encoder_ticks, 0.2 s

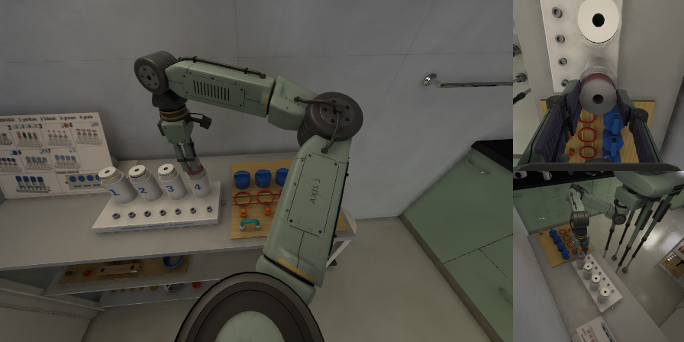R joints 36 112 -76 103 115 -98 -19, 657 161 193, 0 0 -100, 100 0 0, 45. Torso joints 615. Base. Head -5 45. Camera 237 -7 547, 71 -6 -71, -9 -100 0
2454,3322,1182,3218,3353,935,1836,45,615,0,0,2048,1991,2559

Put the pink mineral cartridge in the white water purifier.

2456,3308,1167,3234,3337,951,1842,36,617,0,0,2048,1992,2559
